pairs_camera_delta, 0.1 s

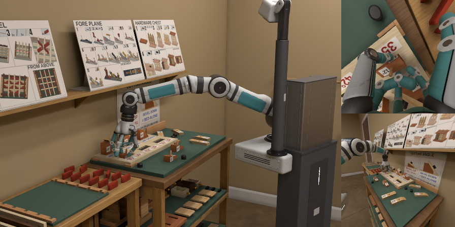R -216 179 1945, -13 98 13, -87 -17 46, 44, tips 0 -32 145, 110 -35 131, 17 25 147, -17 24 147, 20 6 93. Base. Camera 1473, 0 -98 -22

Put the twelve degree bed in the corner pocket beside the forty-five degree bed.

position x=+9 y=-17 z=+4 rotation rx=+0.5 ry=-1.9 rz=-0.5 grip=+3 thumb thumb_x=+0 thumb_y=-3 thumb_z=+1 index index_x=+2 index_y=-1 index_z=-2 middle middle_x=+0 middle_y=+0 middle_z=+0 ring ring_x=+0 ring_y=+0 ring_z=+0 little little_x=+0 little_y=+0 little_z=+0 | base forward=+0 left=+0 turn_left=+0.0
